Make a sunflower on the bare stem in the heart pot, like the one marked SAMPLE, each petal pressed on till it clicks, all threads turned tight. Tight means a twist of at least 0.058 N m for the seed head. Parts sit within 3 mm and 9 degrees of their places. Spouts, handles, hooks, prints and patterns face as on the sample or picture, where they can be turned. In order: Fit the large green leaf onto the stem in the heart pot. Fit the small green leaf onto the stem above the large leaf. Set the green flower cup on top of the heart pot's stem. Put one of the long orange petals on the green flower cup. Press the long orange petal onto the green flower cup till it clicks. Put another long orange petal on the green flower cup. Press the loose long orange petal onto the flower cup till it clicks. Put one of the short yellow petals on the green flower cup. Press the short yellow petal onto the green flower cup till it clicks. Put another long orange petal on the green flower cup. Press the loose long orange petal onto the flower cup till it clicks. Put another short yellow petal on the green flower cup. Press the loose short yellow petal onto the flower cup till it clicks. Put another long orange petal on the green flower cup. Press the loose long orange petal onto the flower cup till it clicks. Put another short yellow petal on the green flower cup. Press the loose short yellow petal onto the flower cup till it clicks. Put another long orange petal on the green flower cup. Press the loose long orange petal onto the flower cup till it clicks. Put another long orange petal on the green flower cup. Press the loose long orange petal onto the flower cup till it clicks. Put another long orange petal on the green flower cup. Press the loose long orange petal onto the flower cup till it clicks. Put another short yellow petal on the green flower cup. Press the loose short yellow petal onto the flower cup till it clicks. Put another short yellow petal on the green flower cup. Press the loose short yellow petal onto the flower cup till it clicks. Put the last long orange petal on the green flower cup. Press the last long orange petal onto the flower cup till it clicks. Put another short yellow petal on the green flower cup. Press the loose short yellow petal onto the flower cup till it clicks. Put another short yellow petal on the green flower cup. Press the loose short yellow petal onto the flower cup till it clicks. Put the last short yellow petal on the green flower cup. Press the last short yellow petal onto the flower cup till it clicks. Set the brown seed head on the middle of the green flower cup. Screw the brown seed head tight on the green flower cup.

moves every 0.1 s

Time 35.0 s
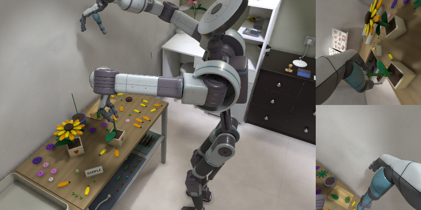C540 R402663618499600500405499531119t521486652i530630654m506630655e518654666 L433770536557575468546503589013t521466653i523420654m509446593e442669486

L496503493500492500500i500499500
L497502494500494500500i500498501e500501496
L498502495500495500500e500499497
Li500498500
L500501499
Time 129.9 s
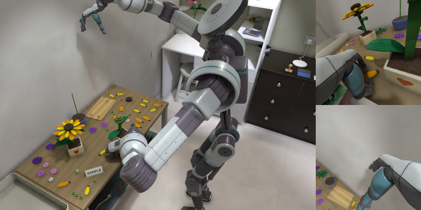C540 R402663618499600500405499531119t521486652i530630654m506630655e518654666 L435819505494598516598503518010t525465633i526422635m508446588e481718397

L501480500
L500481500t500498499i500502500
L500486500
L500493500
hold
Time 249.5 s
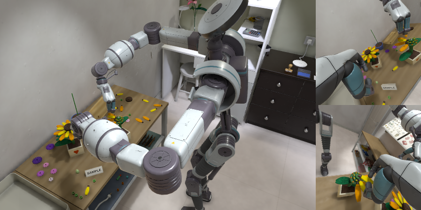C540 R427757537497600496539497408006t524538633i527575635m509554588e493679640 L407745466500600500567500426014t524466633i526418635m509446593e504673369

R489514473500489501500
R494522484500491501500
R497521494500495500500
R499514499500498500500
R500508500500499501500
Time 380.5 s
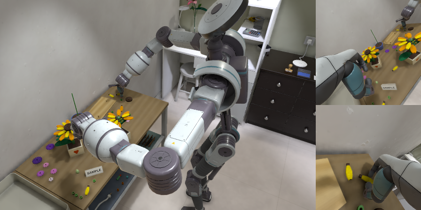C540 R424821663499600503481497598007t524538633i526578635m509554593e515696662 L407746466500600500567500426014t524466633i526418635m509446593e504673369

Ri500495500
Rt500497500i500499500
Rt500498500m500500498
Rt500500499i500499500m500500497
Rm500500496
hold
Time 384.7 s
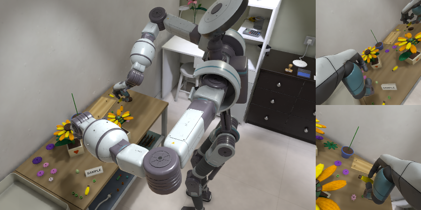C540 R440766574499600505418496556007t524537633i526576635m509554588e502659650 L407745466500600500567500426014t524466633i526418635m509446593e504673369

R509485447500488499500
R509490448500488499500e481492471
R508498457500490499500
R506505468500492500500
R503512482499495500500
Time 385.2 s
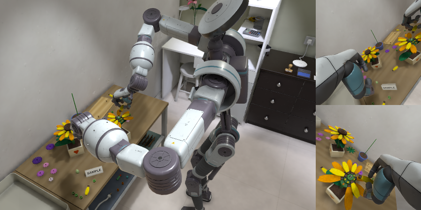C540 R444762549499600506408496539007t524537633i526576635m509554588e492657636 L407746466500600500567500426014t524466633i526418635m509446593e504672369

R501512494
R499508500499499500500
R499504502
R499503502500500500500
hold
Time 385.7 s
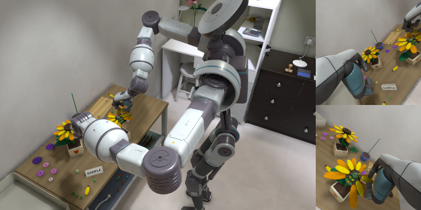C540 R444766548499600505407497537007t524537633i526576635m509554588e491660636 L407745466500600500567500426014t524466633i526418635m509446593e504673369

R499502500
hold
hold
hold
hold
R499501501
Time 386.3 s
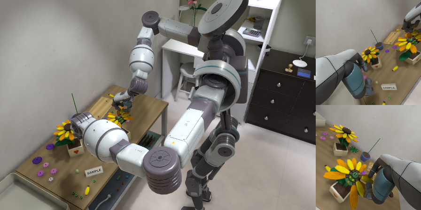C540 R444767548499600505407497537007t524537633i526576635m509554588e491660636 L407745466500600500567500426014t524466633i526418635m509446593e504673369

R499503503500501500500
R498504504
R498505504500501500500
R499505502
R500504501
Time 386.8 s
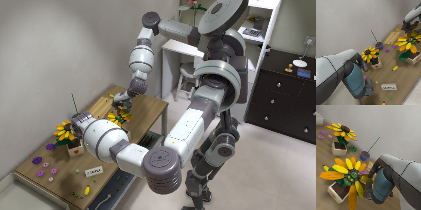C540 R443769550499600505408497539007t524537633i526576635m509554588e492662636 L407745466500600500567500426014t524466633i526418635m509446593e504673369

R499504500
R499504500
hold
hold
hold
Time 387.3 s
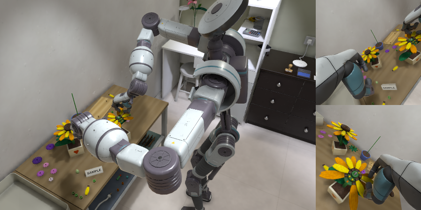C540 R443770550499600505408497539007t524537633i526576635m509554588e491663636 L407745466500600500567500426014t524466633i526418635m509446593e504673369

R500501500
R500503501
hold
hold
hold
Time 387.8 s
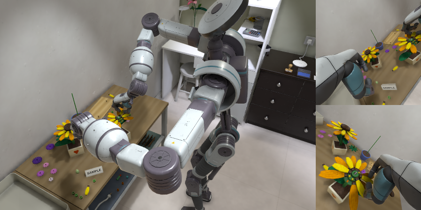C540 R443771550499600505408497539007t524537633i526576635m509554588e491663636 L407745466500600500567500426014t524466633i526418635m509446593e504673369

R499500499
hold
R498500499
hold
R499501500501500500500
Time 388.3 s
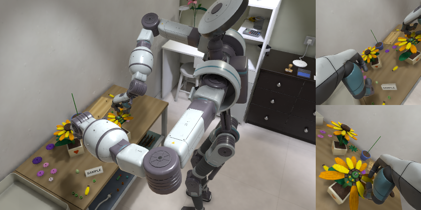C540 R442771550499600505408497539007t524537633i526576635m509554588e491663636 L407745466500600500567500426014t524466633i526418635m509446593e504673369

R499501500
R500501499501500500500
R501501499501500500500
hold
R500501501501500499500
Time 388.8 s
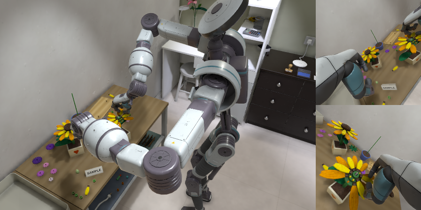C540 R442771550499600507408496539007t523537633i526576635m509554588e490663634 L407745466500600500567500426014t524466633i526418635m509446593e504673369

R500501501502500499500
R499500500
hold
hold
hold
R500501501
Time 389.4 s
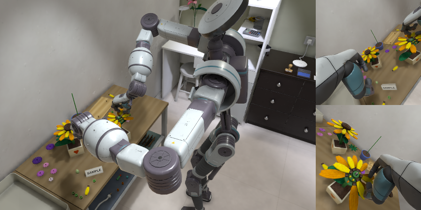C540 R442772550500600509408496539007t523537633i526576635m509554588e490663634 L407745466500600500567500426014t524466633i526418635m509446593e504673369

hold
R501500500
hold
R500500499501500500500
R499500499
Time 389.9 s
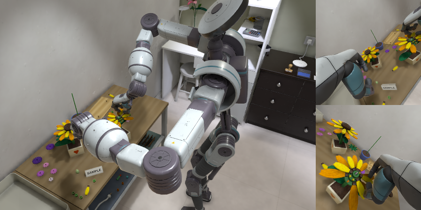C540 R442772550500600509408496539007t523537633i526576635m509554588e490663633 L407745466500600500567500426014t524466633i526418635m509446593e504673369

R499500499501500500500
R499501500
R499501501501500500500
hold
R500500500501500500500
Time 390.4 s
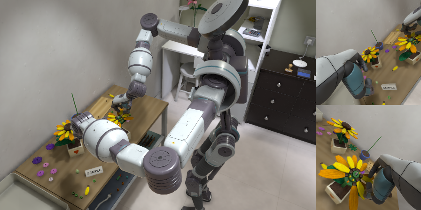C540 R442772550500599510408496538007t523537633i526576635m509554588e489663633 L407745466500600500567500426014t524466633i526418635m509446593e504673369

hold
hold
hold
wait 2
R501500500
hold
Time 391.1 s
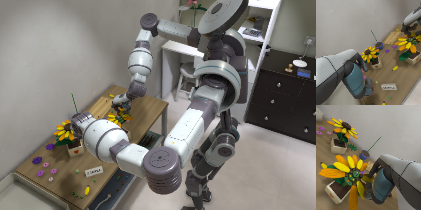C540 R442772550500599511408496538007t523537633i526576635m509554588e489663632 L407745466500600500567500426014t524466633i526418635m509446593e504673369

R501501499
hold
R500501499501500500500
R499501500
hold
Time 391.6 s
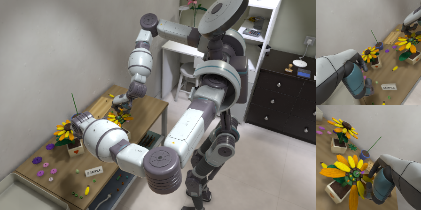C540 R442772550500599512408496538007t523538633i526576635m509554588e489663632 L407745466500600500567500426014t524466633i526418635m509446593e504673369

hold
hold
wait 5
R500496500
R501491500500501500500
R503487499499502500500t501502500i500498499
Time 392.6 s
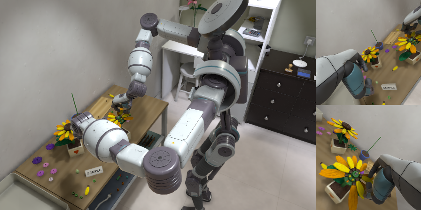C540 R442770550500599512408496539007t524538633i526576635m509554588e489662632 L407745466500600500567500426014t524466633i526418635m509446593e504673369

R506486497497502501500
R508490496496502501500
R508495497495502501500
hold
R500502500
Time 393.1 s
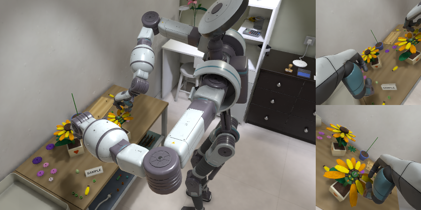C540 R446766548499600505409497542006t524538633i527575635m509554588e491661635 L407745466500600500567500426014t524466633i526418635m509446593e504673369

R498503500
R499503501
hold
hold
R500500500
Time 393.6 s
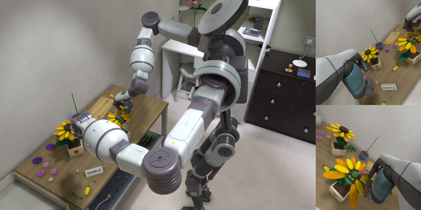C540 R445767549499600505409497542006t524538633i527575635m509554588e491661635 L407745466500600500567500426014t524466633i526418635m509446593e504673369

hold
hold
R500499499503500499500
R501497498506500498500
R501496497508500497500
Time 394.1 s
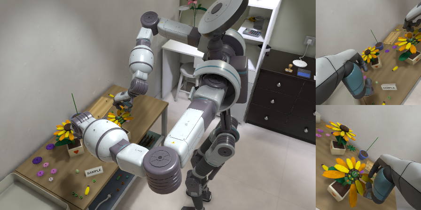C540 R445766549501599511409496542006t524538633i527575635m509554588e490660633 L407745466500600500567500426014t524466633i526418635m509446593e504673369

R501498497508499496500e492501487
R500500499e496510496
R499502501502500499500e500514503
R498501503
hold
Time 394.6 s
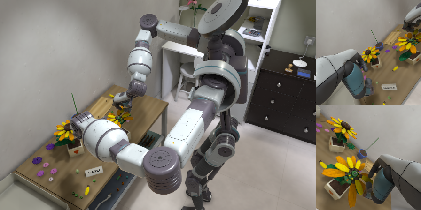C540 R445766549504598517409496541006t524538633i527575635m509554588e488663630 L407745466500600500567500426014t524466633i526418635m509446593e504673369

R500503501
hold
hold
hold
hold
R499502501
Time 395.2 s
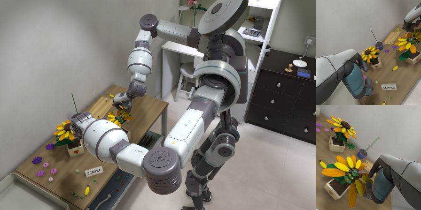C540 R445766549504598517409496541006t524538633i527575635m509554588e488663630 L407745466500600500567500426014t524466633i526418635m509446593e504673369

R497504502500499500500
R496505503
R496505503500499500500
R498505502
R499505501
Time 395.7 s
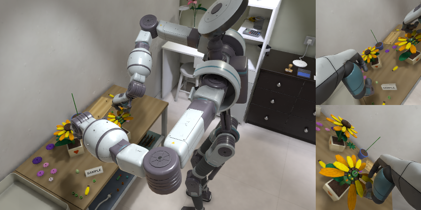C540 R443769550504598517408497540006t524538633i527575635m509554588e488665631 L407745466500600500567500426014t524466633i526418635m509446593e504673369

R499504500
R499504500
hold
hold
hold
